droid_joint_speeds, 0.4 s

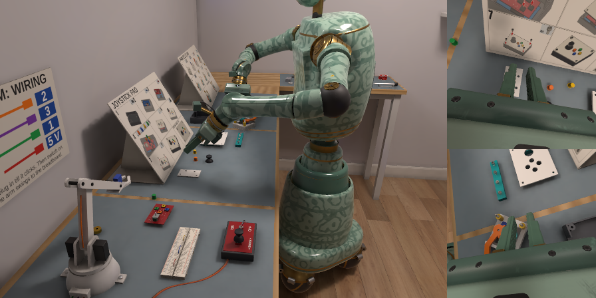R joints 75 41 -89 123 -132 50 -7, 409 -2 879, 15 68 -72, 98 -21 0, 19. L joints 40 76 -44 106 -138 46 18, 560 425 893, 70 -9 -70, -13 -99 0, 18. Torso joints 282. Base. Camera 416 1451 1372, 3 -90 -43, -100 -3 -1

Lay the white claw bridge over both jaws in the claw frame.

[0.01, 0.19, 0.02, 0.12, 0.11, -0.02, -0.10, 0.83, 0.00, 0.00, 0.00, 0.00, 0.00, 0.00, 0.00, 0.83, 0.000, 0.000, 0.000, 0.000]
